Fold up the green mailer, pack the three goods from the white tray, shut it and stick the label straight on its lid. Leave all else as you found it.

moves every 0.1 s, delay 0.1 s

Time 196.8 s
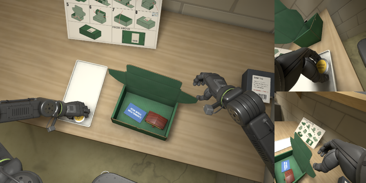C572 R545710323467594503490494599030t513518604i517561605m503561605r489561602l477563592e598690235 L436801324500600500402500481046t512490605i518431605m503432605r490438602l477436591e372702294

L524450498503496494500
L539456495503495494500
L545467495501496501500
L541474497499497510500
L538476499500494511500
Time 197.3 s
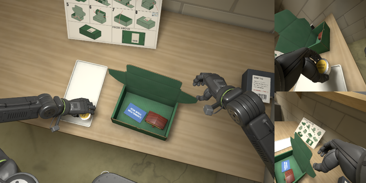C572 R545710323467594503490494599030t513518604i517561605m503561605r489561602l477563592e598690235 L446785323505600503403505478046t512490605i518431605m503432605r490438602l477436591e370696294

L537475500503490506500
L534476500505486496500
L530479500506484489500
L527483500504482487500
L527486501503481488500
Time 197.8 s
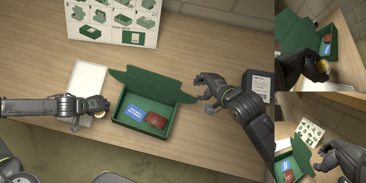C572 R545710323467594503490494599030t513518604i517561605m503561605r489561602l477563592e598690235 L462776323499600506407501464046t512490605i518431605m503432605r490438602l477436591e374699298

L528489502501479491500
L529492503499478493500
L530495503498477495500e528520516
L531498503496477497500e532521518
L532502504495477498500
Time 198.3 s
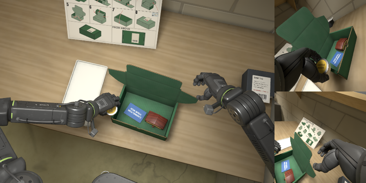C572 R545710323467594503490494599030t513518604i517561605m503561605r489561602l477563592e598690235 L474771325509599509423513438046t512490605i518431605m503432605r490438602l477436591e380707301

L534506504494478500500
L542511505494481504500
L548517505494486509500
L539532505495491509500e558522513
L523546504e539522502
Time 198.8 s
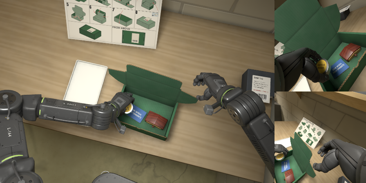C572 R545710323467594503490494599030t513518604i517561605m503561605r489561602l477563592e598690235 L490775327505600503445505417046t512490605i518431605m503432605r490438602l477436591e400717309

L507553502e520522494
L499552500e512522491
L497542500
L498531500
L499518499
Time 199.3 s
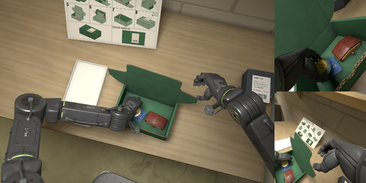C572 R545710323467594503490493599030t513518604i517561605m503561605r489561602l477563592e598690235 L496795328500600500448500414046t512490605i518431605m503432605r490438602l477436591e411726308

hold
L499502499
hold
hold
hold
Lt501487498i499508499m501504499
